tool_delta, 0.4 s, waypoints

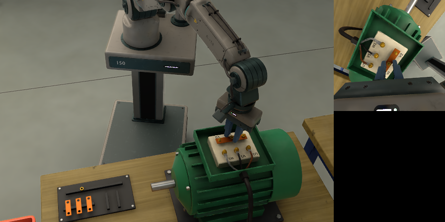R 201 838 680, -2 100 0, -76 -1 65, 18. Camera 1128, 2 74 67, 100 -3 0

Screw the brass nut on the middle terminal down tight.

R500500500500500499482
